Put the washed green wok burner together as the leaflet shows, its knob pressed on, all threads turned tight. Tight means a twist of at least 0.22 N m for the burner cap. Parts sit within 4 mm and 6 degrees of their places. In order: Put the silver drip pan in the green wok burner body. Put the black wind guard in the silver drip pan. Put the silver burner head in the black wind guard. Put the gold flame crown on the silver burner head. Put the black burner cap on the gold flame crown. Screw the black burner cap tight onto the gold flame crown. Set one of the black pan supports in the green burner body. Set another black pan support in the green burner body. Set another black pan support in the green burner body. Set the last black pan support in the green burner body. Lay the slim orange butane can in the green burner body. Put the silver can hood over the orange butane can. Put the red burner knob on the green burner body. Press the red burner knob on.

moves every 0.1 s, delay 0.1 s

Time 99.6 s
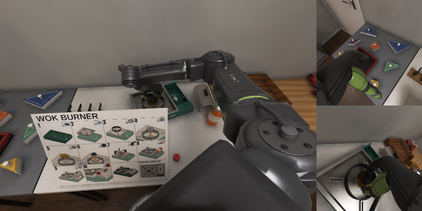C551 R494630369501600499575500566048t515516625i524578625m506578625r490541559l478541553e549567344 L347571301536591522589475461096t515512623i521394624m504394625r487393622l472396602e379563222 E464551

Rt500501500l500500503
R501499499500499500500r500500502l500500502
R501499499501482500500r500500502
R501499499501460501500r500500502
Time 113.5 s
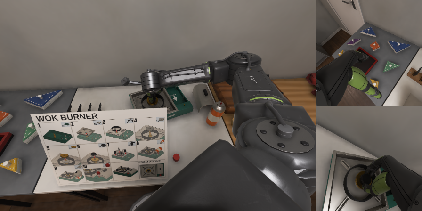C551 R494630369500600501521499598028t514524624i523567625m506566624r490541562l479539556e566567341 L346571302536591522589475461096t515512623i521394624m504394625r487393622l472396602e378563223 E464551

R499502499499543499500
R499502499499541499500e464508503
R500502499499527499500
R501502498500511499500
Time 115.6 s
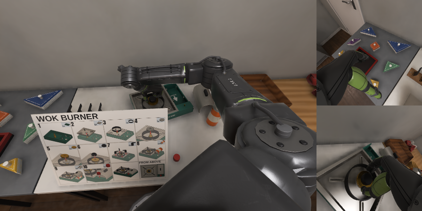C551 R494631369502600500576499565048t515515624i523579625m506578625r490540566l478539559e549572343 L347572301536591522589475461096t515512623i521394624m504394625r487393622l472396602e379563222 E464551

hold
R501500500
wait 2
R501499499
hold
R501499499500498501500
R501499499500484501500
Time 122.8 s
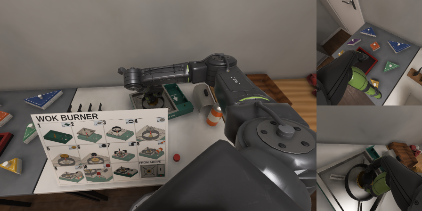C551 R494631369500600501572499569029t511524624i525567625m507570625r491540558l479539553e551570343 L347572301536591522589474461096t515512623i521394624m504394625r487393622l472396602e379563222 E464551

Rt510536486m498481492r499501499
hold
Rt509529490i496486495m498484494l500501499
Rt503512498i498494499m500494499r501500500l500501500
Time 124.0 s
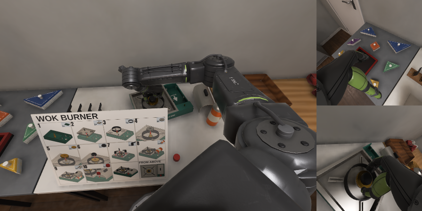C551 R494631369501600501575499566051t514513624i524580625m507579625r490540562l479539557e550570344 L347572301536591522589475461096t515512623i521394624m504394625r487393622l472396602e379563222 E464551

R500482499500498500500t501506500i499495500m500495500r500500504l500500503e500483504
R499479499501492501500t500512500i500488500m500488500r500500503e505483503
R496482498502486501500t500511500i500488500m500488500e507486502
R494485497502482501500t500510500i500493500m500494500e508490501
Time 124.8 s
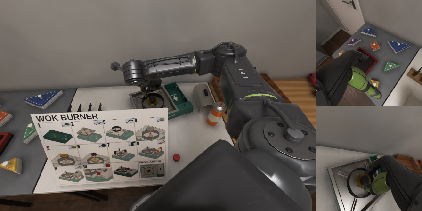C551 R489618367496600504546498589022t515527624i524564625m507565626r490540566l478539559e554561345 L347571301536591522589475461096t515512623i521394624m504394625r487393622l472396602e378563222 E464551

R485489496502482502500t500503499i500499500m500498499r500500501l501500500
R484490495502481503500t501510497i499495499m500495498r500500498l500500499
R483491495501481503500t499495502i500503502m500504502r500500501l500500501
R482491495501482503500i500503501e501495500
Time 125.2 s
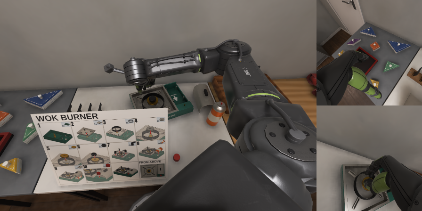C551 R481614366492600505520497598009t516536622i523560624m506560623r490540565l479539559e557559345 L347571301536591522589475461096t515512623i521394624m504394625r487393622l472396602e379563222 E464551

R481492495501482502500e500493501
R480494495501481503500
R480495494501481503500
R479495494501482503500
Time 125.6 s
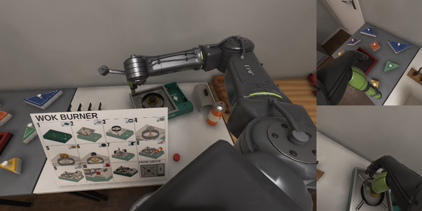C551 R472611364487599503492496600019t515530625i523564625m506565625r490540566l479539559e557557345 L347571301536591522589474461096t515512623i521394624m504394625r487393622l472396602e379563222 E464551

R478496495500482503500
R478497495500481503500
R478498495500481503500
R478499495500482503500
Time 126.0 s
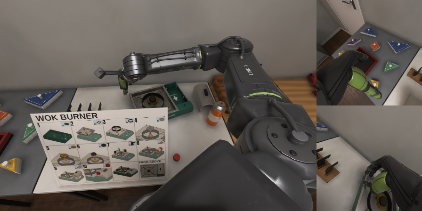C551 R462610362483599499464495593019t515530625i523564625m506565625r490540566l479539559e557557345 L347571301536591522589475461096t515512623i521394624m504394625r487393622l472396602e379563222 E464551

R478500494499482503500e493499501
R479501494499481503500e492498501
R479502495499481503500
R480504496499482503500
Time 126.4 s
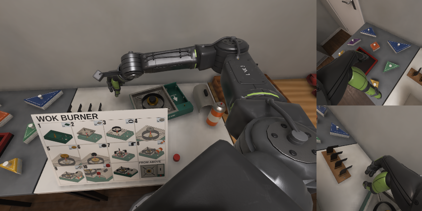C551 R452611359480598493440494580019t515530625i523564625m506565625r490540566l479539559e554557345 L347572301536591522589475461096t515512623i521394624m504394625r487393622l472396602e379563222 E464551

R480504496499482503500
R481505495499481502500
R481506495499481502500
R482506496499482502500
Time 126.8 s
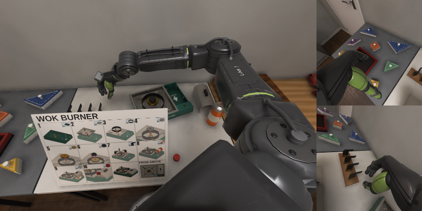C551 R443614357480597485420493560019t515530625i523564625m506565625r490540566l479539559e549558346 L347572301536591522589475461096t515512623i521394624m504394625r487393622l472396602e379563222 E464551

R483507497499482502500
R485508497498481502500
R486509497498481502500
R488511497498481502500
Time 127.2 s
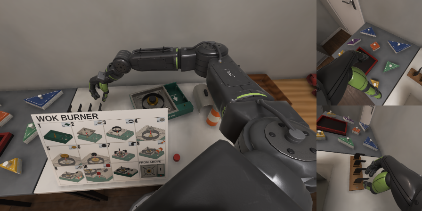C551 R435617356483596476407492536019t515530625i523564625m506565625r490540566l479539559e542561346 L347572301536591522589475461096t515512623i521394624m504394625r487393622l472396602e379563222 E464551

R489511498498481502500
R491512498498481501500
R493513498498482501500
R495511498499484501500
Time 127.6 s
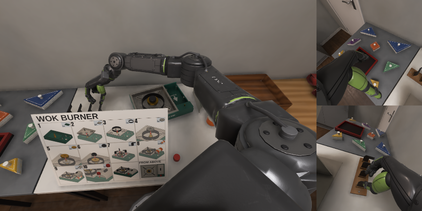C551 R430623355489594469401491509019t515530625i523564625m506565625r490540566l479539559e531569343 L347572301536591522589475461096t515512623i521394624m504394625r487393622l472396602e379563222 E464551

R498509498499488501500
R500505499500493501500
hold
hold
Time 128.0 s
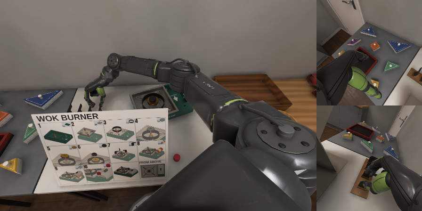C551 R429627354492594466401490494019t515530625i523564625m506565625r490540566l479539559e523574340 L347572301536591522589474461096t515512623i521394624m504394625r487393622l472396602e379563222 E464551

hold
hold
hold
R502498500
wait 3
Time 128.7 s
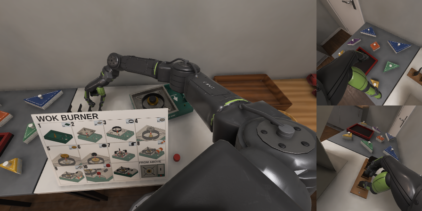C551 R429626355492594466401490494019t515530625i523564625m506565625r490540566l479539559e523574340 L347572301536591522589474461096t515512623i521394624m504394625r487393622l472396602e379563222 E464551

R501507499499502500500
R501515499498504500500
R501519499
R501519500500502500500
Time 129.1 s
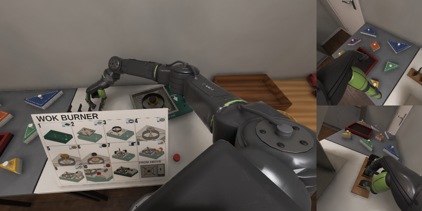C551 R429631354491593465401490498019t515530625i523564625m506565625r490540566l479539559e523575339 L347572301536591522589475461096t515512623i521394624m504394625r487393622l472396602e379563222 E464551

R501516500500501500500
R501513499
R501506499
hold
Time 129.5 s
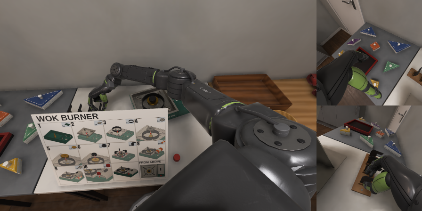C551 R429638354491593464401490499019t515530625i523564625m506565625r490540566l479539559e521579337 L347572301536591522589474461096t515512623i521394624m504394625r487393622l472396602e379563222 E464551

hold
R502499499t500506500i500495500m500495500
hold
Rt500506500i500495500m500494500
Rt500506500i500494500m500494500
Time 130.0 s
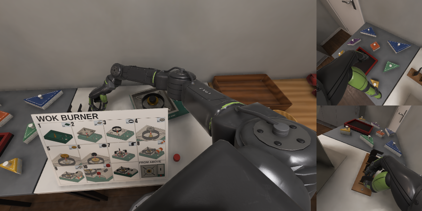C551 R429638354491593465401490499010t515535625i523560626m506560626r490540566l479539559e521580337 L347572301536591522589475461096t515512623i521394624m504394625r487393622l472396602e379563222 E464551

Rt500505500i500495500m500494500
Rt500505500i500494500m500494500
R502497499t500502500i500494500m500499500
R502488499t502520492i498491496m500491495r500500499l500500499e500492504
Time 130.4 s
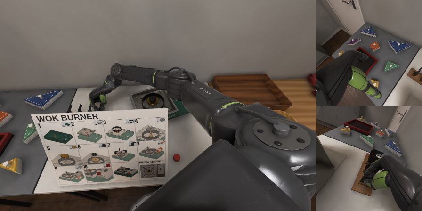C551 R429638354491593465401490499001t515538625i524555626m506555626r490540566l479539559e521580337 L347572301536591522589474461096t515512623i521394624m504394625r487393622l472396602e379563222 E464551

R504479500500501500500t505538479i496484491m499483489r500500497l500500497
R517472499500504501500t508548466i494478486m498477484l501500497
R534472497500507500500t508545469r500500497
R545474496500509500500i495475486m499476484r500500497l501501498
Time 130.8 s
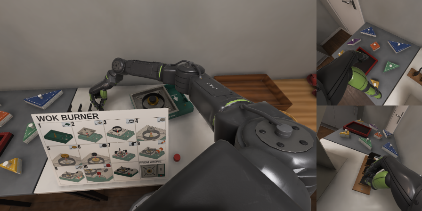C551 R434629354490593465401490503000t515543624i524555625m506555625r490540563l479539557e528575341 L347572301536591522589474461096t515512623i521394624m504394625r487393622l472396602e379563222 E464551

R549478495499509501500t508544470i494475487l501501498
R550483494499509501500r500500497l500500498e557486500
R550487495499509500500r500500497l500500498e553484496
R551491495499509500500
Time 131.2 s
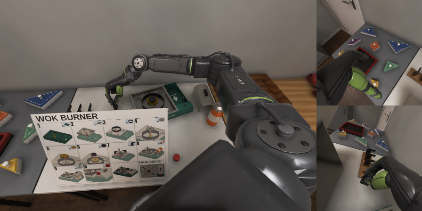C551 R454621353484593467402489517000t515543624i523555626m506554625r490540560l479540554e554569343 L347571301536591522589475461096t515512623i521394624m504394625r487393622l472396602e378563222 E464551

R551494495499509500500i495475486r500501498l500501498
R551500495500509500500
R549504495500510500500
R540508495499509500500r500501499l500501499
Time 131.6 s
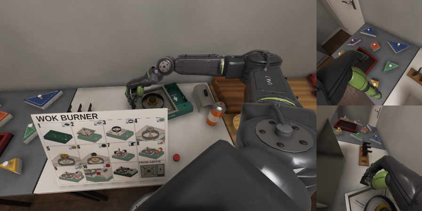C551 R476620352479593470406489531000t515542624i523555625m506554625r490541558l479541552e577564337 L346572301536591522589474461096t515512623i521394624m504394625r487393622l472396602e378563222 E464551

R528510497499507500500
R514507498500504499500
Rr499501499
hold
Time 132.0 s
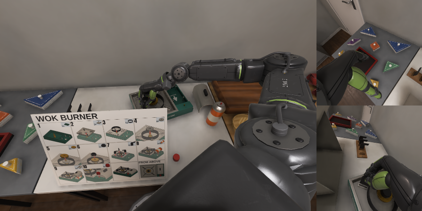C551 R486623351477593471409490540000t515542624i523555625m506554625r490542557l478542551e588561331 L346571301536591522589475461096t515512623i521394624m504394625r487393622l472396602e378563222 E464551

hold
hold
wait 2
R499499499
hold
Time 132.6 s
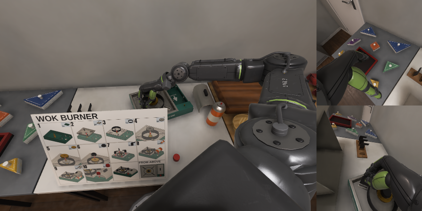C551 R486623351477593471409490540000t515542624i523555625m506554625r490542556l478542551e588561331 L346571301536591522589475461096t515512623i521394624m504394625r487393622l472396602e378563222 E464551

hold
hold
R503504498500502502500
R505508498500504503500
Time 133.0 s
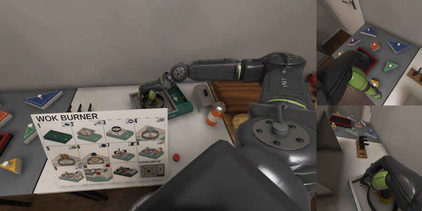C551 R486623351477593471409490540000t515542624i523555625m506554625r490542556l478542551e588562331 L346572301536591522589475461096t515512623i521394624m504394625r487393622l472396602e378563222 E464551

R505509498
R502507499501501501500
R500506500
R500506499
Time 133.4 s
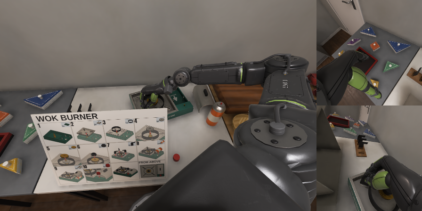C551 R487627351473592473411487543000t515542624i523555625m506554625r490542556l478542551e589562330 L346571301536591522589475461096t515512623i521394624m504394625r487393622l472396602e378563222 E464551

R501508499500504500500
R500505499500507500500
R501502498500505500500t507543471r500501499
R501500498
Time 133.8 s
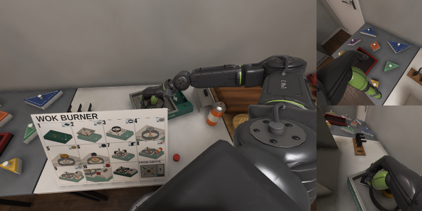C551 R487630351472592474413487548000t515542624i523554625m506555625r490542556l478542551e589563330 L346572301536591522589475461096t515512623i521394624m504394625r487393622l472396602e378563222 E464551

hold
hold
Rt505535481i496481491m499481489
Rt501513495i499493497m500493497
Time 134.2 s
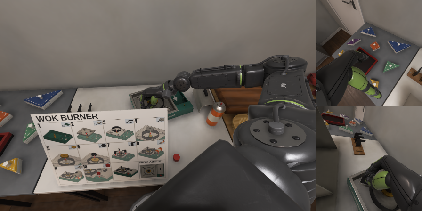C551 R487630351472592475414487549000t514542624i523554625m506555625r490543556l478542551e589563330 L346572301536591522589475461096t515512623i521394624m504394625r487393622l472396602e378563222 E464551

Rt500499500i500501500m500501500
Rt500497500i499503500m500503500
Rt500496500i499505500m499505500
Rt500490499i500509499m500509499r500498504l501498502
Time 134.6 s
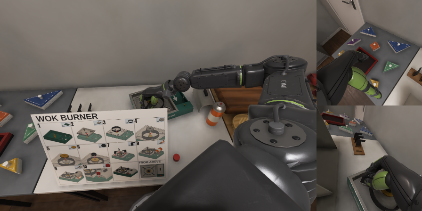C551 R487630351472593475414487549002t514540624i524556626m506557626r490543556l478542551e589563330 L346571301536591522589475461096t515512623i521394624m504394625r487393622l472396602e378563222 E464551

Rt501491500i500507500m500506500r500499504l501497503
Rt501494500i500503500m501502500r500498507l500498505
hold
Rt500501500i500498500r500500504l500500503
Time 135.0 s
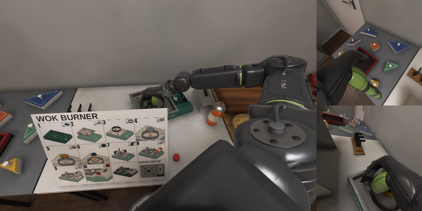C551 R487630351472592475414487549018t515531624i523564625m506564625r490541560l479539554e589563330 L346572301536591522589475461096t515512623i521394624m504394625r487393622l472396602e378563222 E464551

Rm500499500r500500502
Rr500500502l501500502
Rr500500502
R500497499l501500502
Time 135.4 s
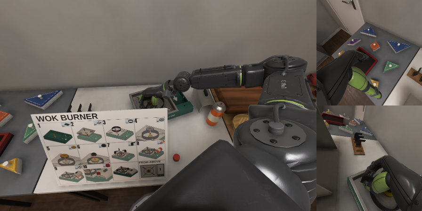C551 R487630351472592475414487549016t515532624i523562625m506562625r490540564l478539558e589563330 L346571301536591522589475461096t515512623i521394624m504394625r487393622l472396602e378563222 E464551

R500488499r500500501l500500501
R498479499500499500500
R482477500503496498500e487496510
R464480500505492497500t500498500i500502500m500502500e470501520
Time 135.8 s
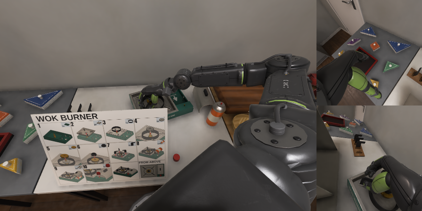C551 R486626350472592474413487548016t515532624i523562625m506562625r490541566l479539559e590562330 L346572301536591522589475461096t515512623i521394624m504394625r487393622l472396602e378563222 E464551

R452484501506489497500e457504525
R449489501506489497500
R449492501507490497500
R449494500507491497500
